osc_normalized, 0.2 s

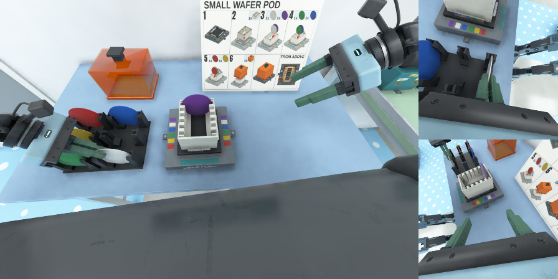R 445 -266 1008, 20 68 -70, 96 -28 0, 78. L 395 260 897, -4 -60 -80, -100 8 0, 5. Base. Head -8 60. Camera 192 -9 1256, 49 -7 -87, -14 -99 0

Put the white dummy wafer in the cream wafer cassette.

[0.000, 0.000, 0.000, 0.000, 0.000, 0.000, -0.42, 0.000, 0.000, 0.000, 0.000, 0.000, 0.000, 1.00, 0.000, 0.000, 0.000, 0.000, 0.000]
